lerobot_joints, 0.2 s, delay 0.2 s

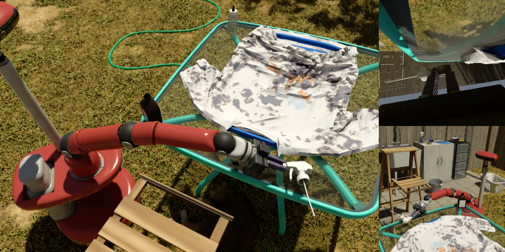R joints 35 56 5 32 7 29 158, 806 -460 756, 81 -40 -44, 37 92 -15, 16. Torso joints 185. Camera 413 -899 1633, 13 63 -77, 96 -28 -7
{"j1.pos": 34.7, "j2.pos": 55.9, "j3.pos": 5.0, "j4.pos": 31.5, "j5.pos": 6.8, "j6.pos": 29.2, "j7.pos": 158.3, "grip.pos": 14, "t1.pos": 184.6}

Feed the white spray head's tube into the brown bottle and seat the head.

{"j1.pos": 35.1, "j2.pos": 54.3, "j3.pos": 7.4, "j4.pos": 27.9, "j5.pos": 3.8, "j6.pos": 39.3, "j7.pos": 142.7, "grip.pos": 0, "t1.pos": 184.6}
